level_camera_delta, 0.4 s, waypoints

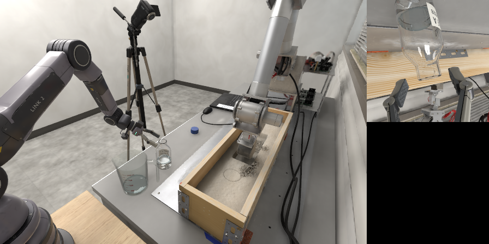R -120 449 646, 82 58 -2, 2 0 100, 58. Camera 593, 0 49 87, 100 0 0

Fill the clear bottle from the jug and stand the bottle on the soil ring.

R528519499
